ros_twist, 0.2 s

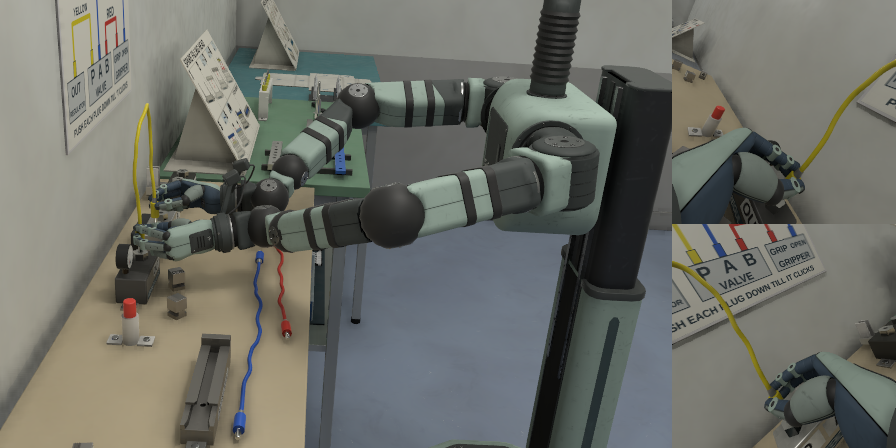R 727 37 95, 76 63 -15, 64 -76 5, 8, tips 13 29 105, 20 48 105, 5 50 105, -8 36 47. L 725 169 97, 92 -37 -11, -36 -93 5, 8, tips 11 -24 105, 20 -42 106, 5 -47 106, -9 -36 47. Base. Camera 452 1344 621, -3 -92 -39, -100 1 7

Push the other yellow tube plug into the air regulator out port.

right_twist: {linear: {x: 0.000, y: 0.000, z: 0.000}, angular: {x: 0.00, y: 0.00, z: 0.00}}
right_gripper: {position: 0.000}
right_thumb: {thumb_x: 0.000, thumb_y: 0.000, thumb_z: 0.000}
right_index: {index_x: 0.000, index_y: 0.000, index_z: 0.000}
right_middle: {middle_x: 0.000, middle_y: 0.000, middle_z: 0.000}
right_ring: {ring_x: 0.000, ring_y: 0.000, ring_z: 0.000}
left_twist: {linear: {x: 0.000, y: 0.000, z: 0.000}, angular: {x: 0.00, y: 0.00, z: 0.00}}
left_gripper: {position: 0.000}
left_thumb: {thumb_x: 0.000, thumb_y: 0.000, thumb_z: 0.000}
left_index: {index_x: 0.000, index_y: 0.000, index_z: 0.000}
left_middle: {middle_x: 0.000, middle_y: 0.000, middle_z: 0.000}
left_ring: {ring_x: 0.000, ring_y: 0.000, ring_z: 0.000}
cmd_vel: {linear: {x: 0.000, y: 0.000}, angular: {z: 0.00}}
